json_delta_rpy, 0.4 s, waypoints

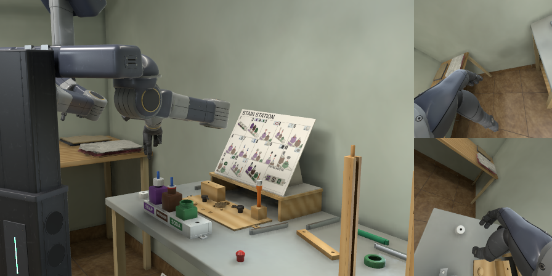R 541 70 199, 5 4 -100, 79 61 6, 53, tips 15 13 124, 24 81 126, 7 81 126, -10 40 66, -21 39 60. L 543 458 328, 0 0 -100, -100 0 0, 96, tips 15 12 123, 21 -106 124, 4 -106 125, -13 -107 122, -28 -104 102. Base. Camera -936 -930 564, 88 44 -17, 45 -89 0

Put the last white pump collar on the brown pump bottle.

{"right": {"position": {"x": -10.7, "y": -3.0, "z": -7.2}, "rotation": {"roll": -2.2, "pitch": 2.6, "yaw": 1.9}, "thumb": {"thumb_x": 0.4, "thumb_y": -0.1, "thumb_z": 0.0}, "middle": {"middle_x": 0.0, "middle_y": 0.1, "middle_z": 0.0}, "ring": {"ring_x": 0.0, "ring_y": 0.5, "ring_z": -0.3}, "little": {"little_x": 0.3, "little_y": -0.1, "little_z": 0.0}}, "base": {"forward": 0.1, "left": -0.2, "turn_left": 0.0}}
